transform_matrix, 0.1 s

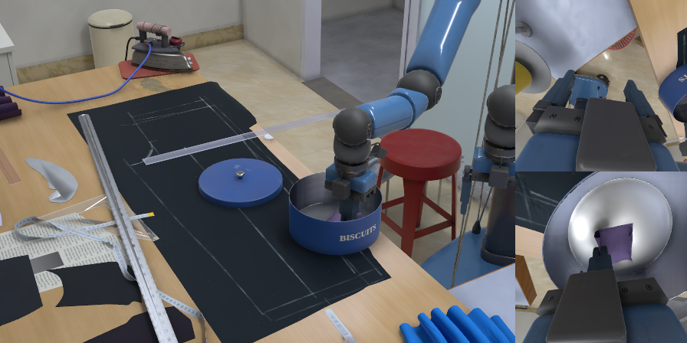R 626 -385 37, 0 0 -100, -34 -94 0, 2. L 648 -103 127, 0 0 -100, 0 -100 0, 94. Camera 1902 -152 934, -81 -28 -52, -31 95 -3
right matrix: 0.939 -0.345 -0.001 0.626 -0.345 -0.939 0.000 -0.385 -0.001 0.001 -1.000 0.037; gripper: 0.002
left matrix: 1.000 0.000 -0.001 0.648 0.000 -1.000 0.000 -0.103 -0.001 0.000 -1.000 0.127; gripper: 0.094

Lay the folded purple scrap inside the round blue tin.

right matrix: 0.941 -0.338 -0.002 0.628 -0.338 -0.941 0.000 -0.380 -0.002 0.001 -1.000 0.031; gripper: 0.032
left matrix: 1.000 0.000 0.000 0.648 0.000 -1.000 0.000 -0.103 0.000 0.000 -1.000 0.127
